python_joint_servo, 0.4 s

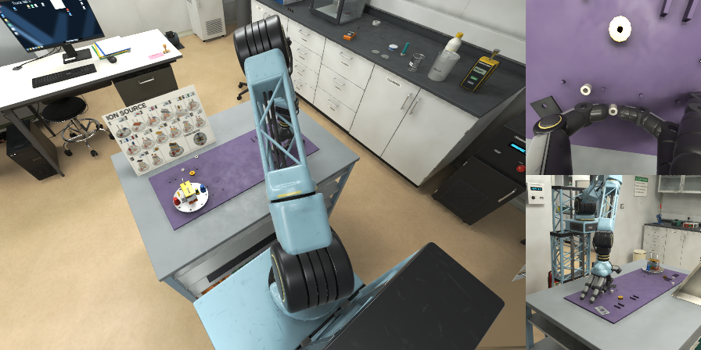R joints 22 57 -21 95 32 35 23, 625 -421 12, 0 0 -100, 10 -99 0, 13, tips 0 -19 158, 30 123 158, 0 16 160, -30 121 160. Torso joints 629. Base. Camera 0 159 913, 49 -36 -80, -59 -81 0
arm.servo_j([0.379, 0.995, -0.369, 1.649, 0.561, 0.607, 0.403])
arm.gripper.move(0.013)
arm.move_thumb(0.000, -0.019, 0.158)
arm.move_index(0.030, 0.123, 0.158)
arm.move_middle(0.000, 0.016, 0.160)
arm.move_ring(-0.030, 0.121, 0.160)
torso.move(0.629)
base.move(0.000, 0.000, 0.000)

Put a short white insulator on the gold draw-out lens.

arm.gripper.move(0.007)
arm.move_thumb(0.000, -0.018, 0.157)
arm.move_index(0.030, 0.123, 0.159)
arm.move_middle(0.000, 0.011, 0.158)
arm.move_ring(-0.030, 0.122, 0.158)
